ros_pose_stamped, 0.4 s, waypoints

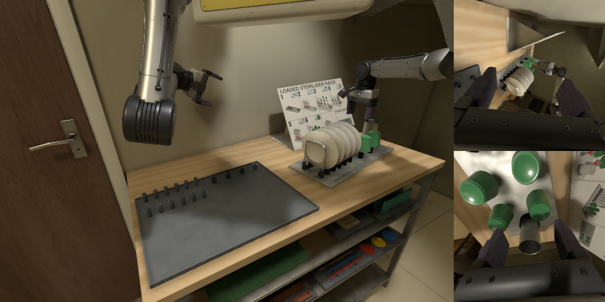R 480 -327 170, 1 -1 -100, 78 62 0, 72. L 277 248 310, 65 -61 -45, 24 -39 89, 94. Base. Camera -530 -31 474, 86 25 -45, 25 -97 -6
right_pose: {position: {x: 0.4804, y: -0.3270, z: 0.1704}, orientation: {x: 0.434, y: 0.901, z: -0.004, w: 0.008}}
right_gripper: {position: 0.0723}
left_pose: {position: {x: 0.2767, y: 0.2484, z: 0.3098}, orientation: {x: 0.799, y: 0.292, z: 0.238, w: 0.469}}
left_gripper: {position: 0.0940}
base: {forward: 0.0000, left: 0.0000, turn_left: 0.000}

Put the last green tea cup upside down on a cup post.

right_pose: {position: {x: 0.4348, y: -0.3661, z: 0.2467}, orientation: {x: 0.436, y: 0.900, z: 0.001, w: 0.000}}
left_pose: {position: {x: 0.2765, y: 0.2482, z: 0.3096}, orientation: {x: 0.801, y: 0.292, z: 0.238, w: 0.466}}
base: {forward: -0.0004, left: 0.0005, turn_left: 0.000}
